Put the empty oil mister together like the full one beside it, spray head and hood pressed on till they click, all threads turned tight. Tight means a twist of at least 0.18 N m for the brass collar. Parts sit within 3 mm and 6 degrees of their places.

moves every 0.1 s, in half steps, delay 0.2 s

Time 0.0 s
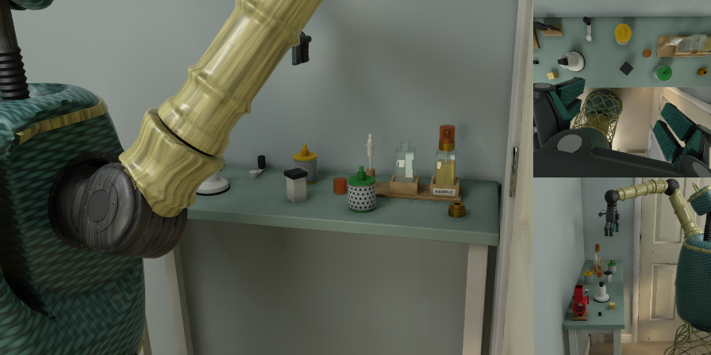C520 R504549578500600500581500441112e529481461

hold
R501502502
R504510505498500501500e498498507
R511522513497498503500e493496515
R520536520496498506500e487494524
R530552525495498508500e483492534
R541562530495498508500e477490542
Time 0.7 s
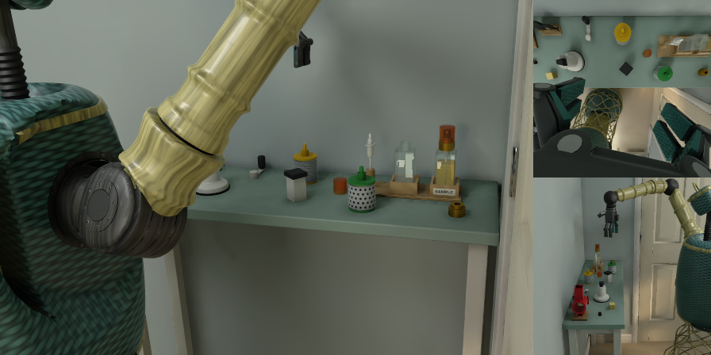C520 R506552580498600499581501441112e527480464

R550568533496500508500e473490548
R560572531498500505500e468490552
R572572529499500503500e465490555
R582570526501502502500e463492556
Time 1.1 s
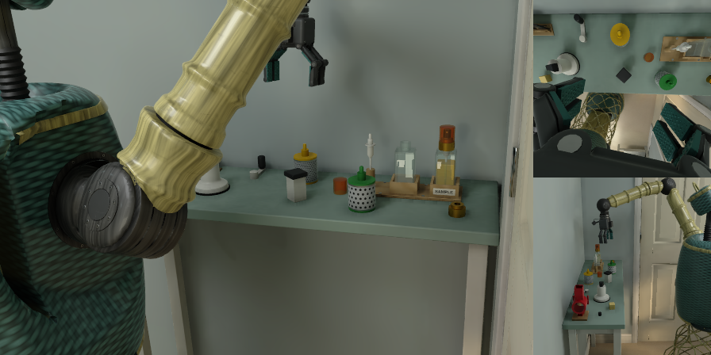C520 R515566586491599495581504442112e522478475

R589562521504502499500e462492554
R593552515504502494500e462492552
R593540509505502492500e462494548
R585530505505502490500e465496543
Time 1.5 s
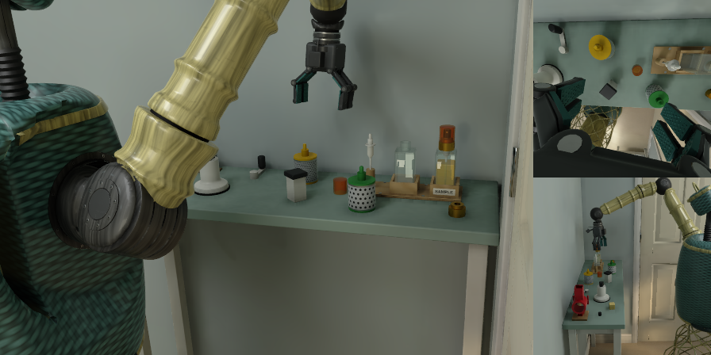C520 R534581591490599495581505441112e515477487

R577522502504500488500e467496538
R564514500505500490500e472496529
R547506500505500492500e480496520
R528502500502500493500e485498512
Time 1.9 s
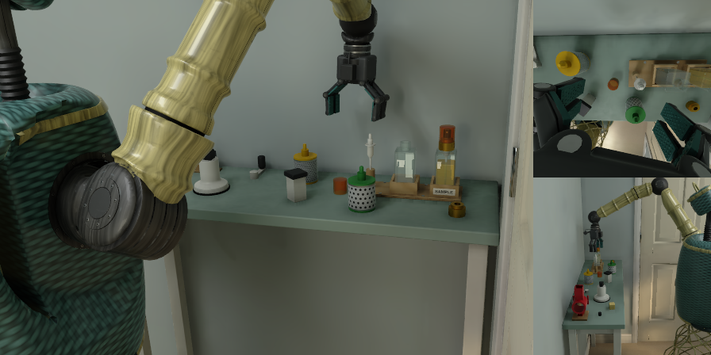C520 R552587592496600498581502441112e509477495

R510500498501500496500e491498505
hold
R500498500
hold
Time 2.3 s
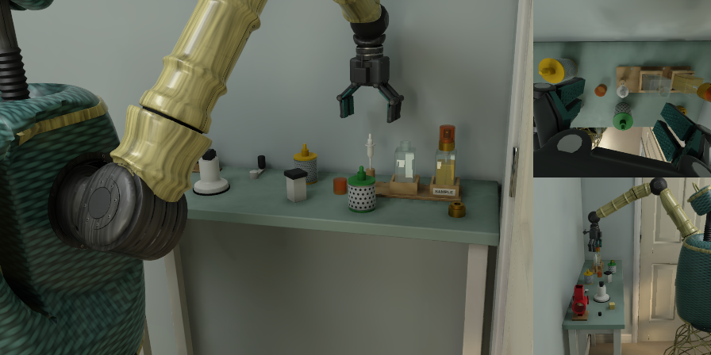C520 R557588592500600500581500441112e507477497

R500500500500500500460
R498514501500500500460
R498530501500500500460
R500542500
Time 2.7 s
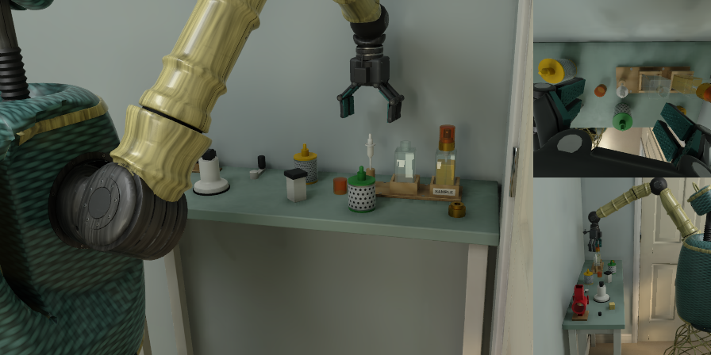C520 R558588592500600500581500441112e507477497

R502542499
R502532499
R500520500500500500460
R498510501500500500460
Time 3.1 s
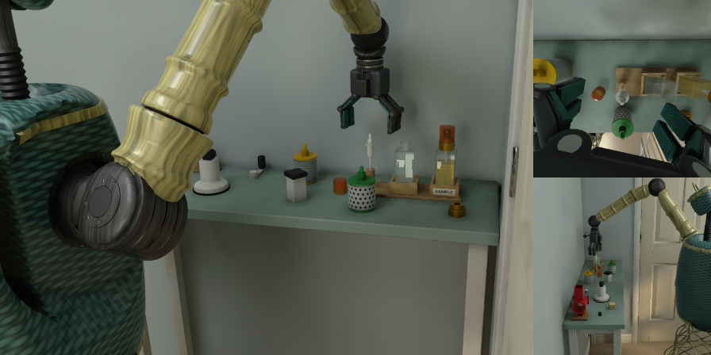C520 R558597592500600500581500441102e509480500

R498504501500500500460
R499500498500500500460
R500498500500500500467
R500498500
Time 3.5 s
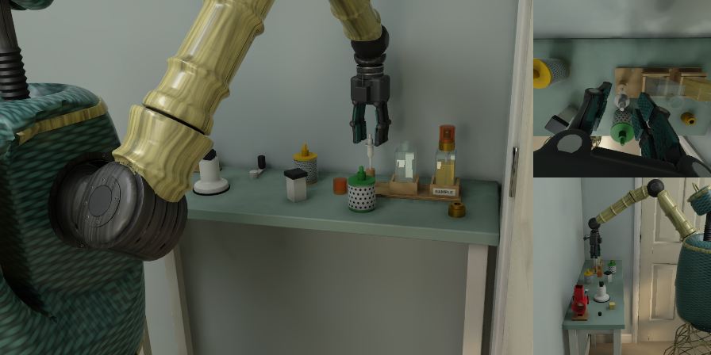C520 R558599592500600500581500441020e509480500

hold
hold
R500478500
R500452500
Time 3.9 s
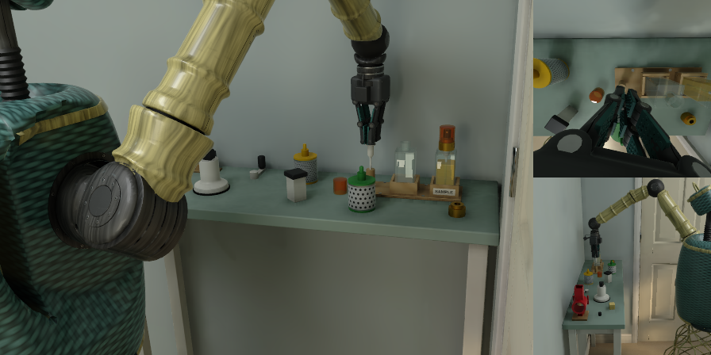C520 R558599592500600500581500441005e509480500

R500426500
R503410497
R517404494
R532408488
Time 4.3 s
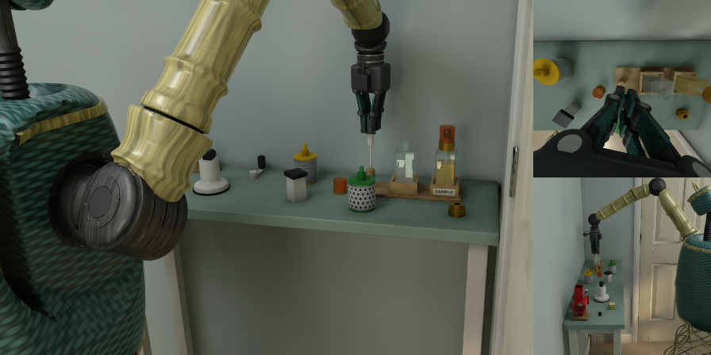C520 R558587592500600500581500441005e506476496

R551420483
R565432479
R565456479
R559480481e531512486
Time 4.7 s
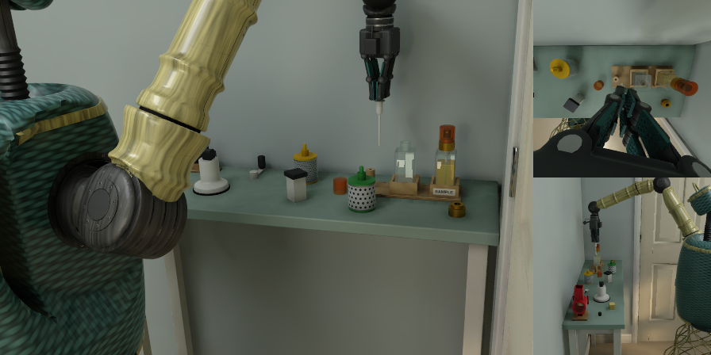C520 R567568589500600500581500441005e508474490

R540500487e524512491
R521512492
R508510497
R500504500
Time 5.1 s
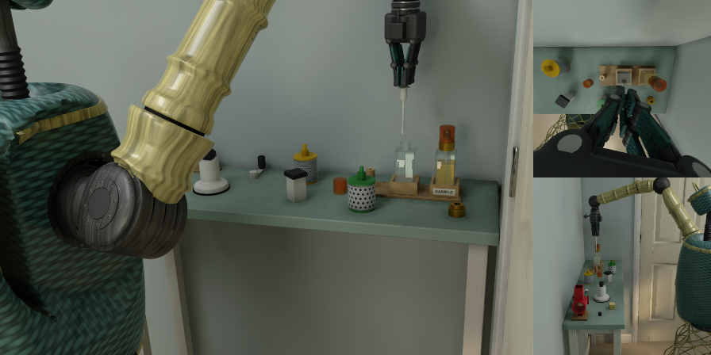C520 R578565585499600500581501441005e513477489

hold
hold
hold
hold
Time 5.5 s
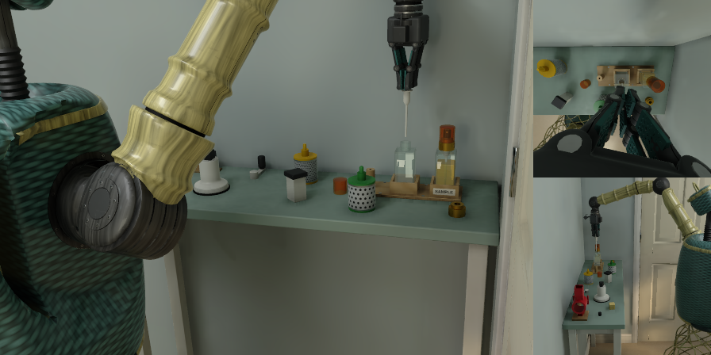C520 R578566585500600500581500441005e513477489

hold
R500526500
R500556500
R500580500
R500586500
R498576501
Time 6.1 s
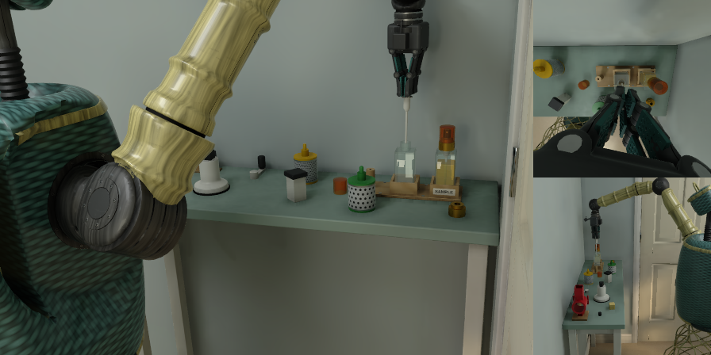C520 R578574585500600500581500441005e515479491

R498562501
R498546501
R500532500
R500524500
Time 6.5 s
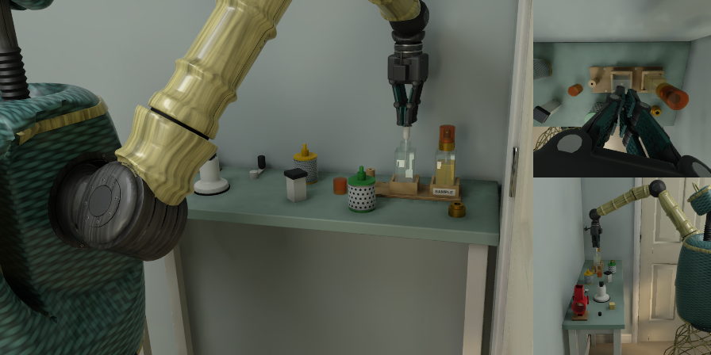C520 R578590585500600500581500441005e518482494

R499520498
R499516498
R498510501
R498506501
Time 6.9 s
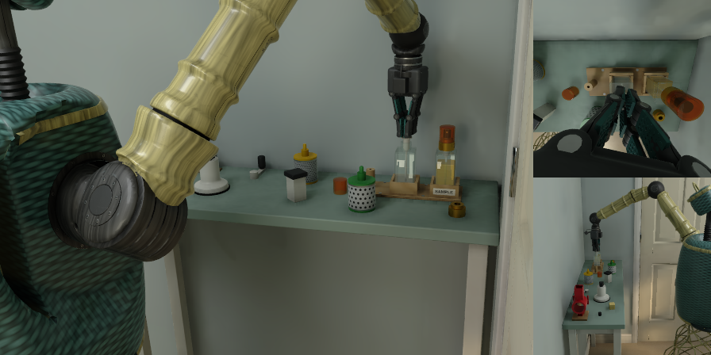C520 R578595585500600500581500441005e519484495

hold
R500500500
hold
hold
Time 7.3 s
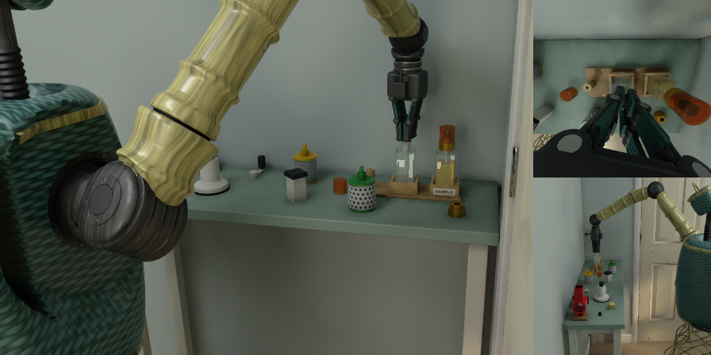C520 R578597585500600500581500441005e519484496

R500500500500500500530
hold
hold
hold
hold
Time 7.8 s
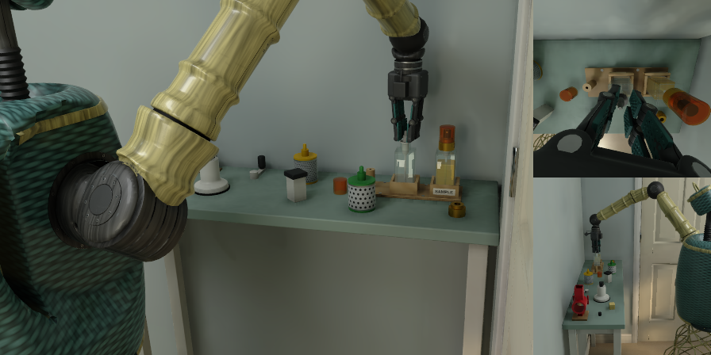C520 R578596585500600500581500441037e519484495

hold
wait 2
R495476498500492500514
R490456491500484500500e499484468
R489458464502478499500
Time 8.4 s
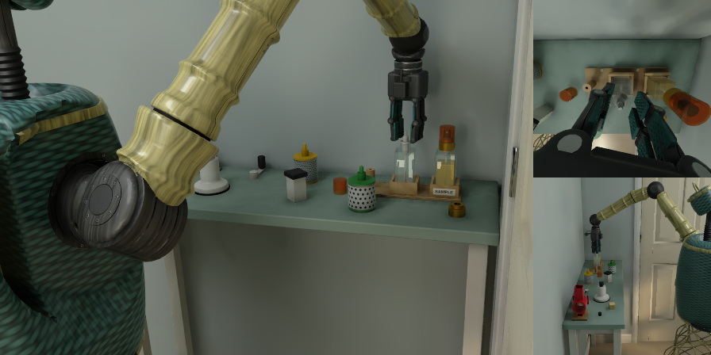C520 R578595585499600500582500443037e519484495

R492478437500474500500
R508508423500474500500
R521534424500474500500
R530550430498476501500
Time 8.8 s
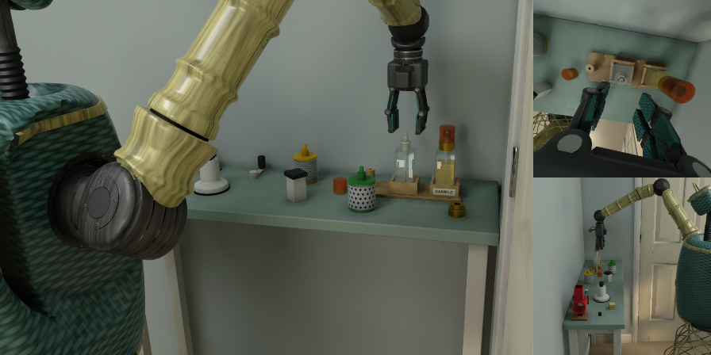C520 R577590573500600500591500459050e521479481

R534556435498476501500
R537558438500474500500
R538560441500474500500
R542562446500474500500e548536463
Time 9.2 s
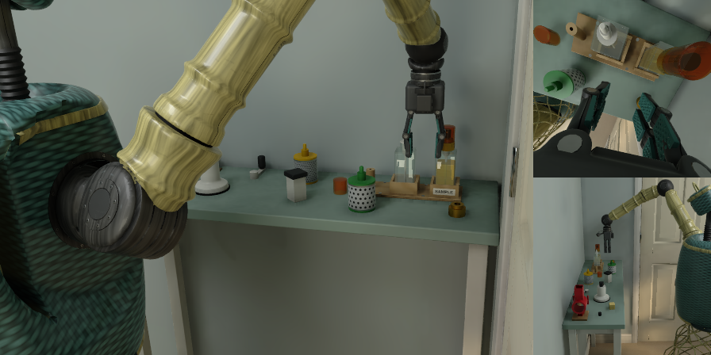C520 R585602558500600500597500477050e530483470

R543562454499476498500e548540468
R541554468499476498500e543538478
R535542479500478500500
R524526491500482500500
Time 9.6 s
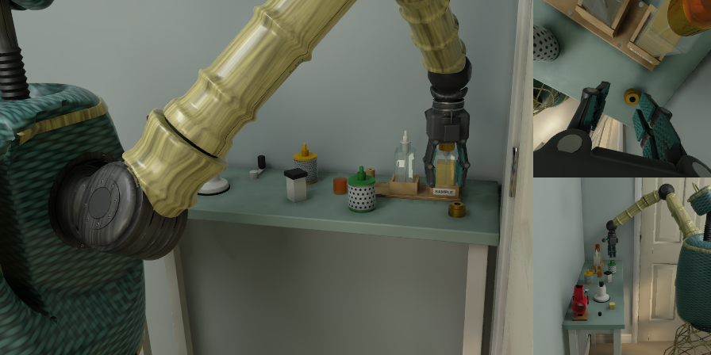C520 R594616548500600500600500496050e540491463

R514516497499488498500
R507506502499494498500
hold
R501500502
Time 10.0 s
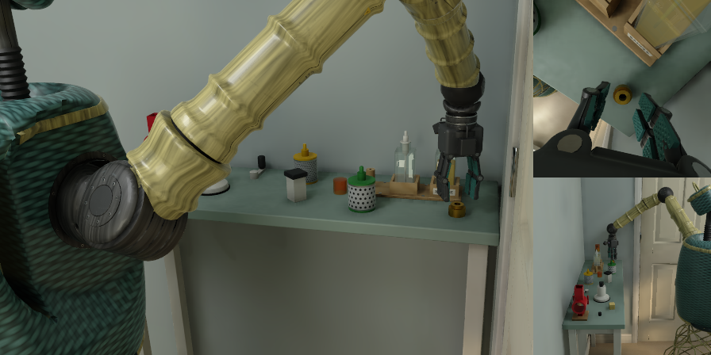C520 R598620546500600500600500506050e544495463

hold
hold
R498498501
hold
hold
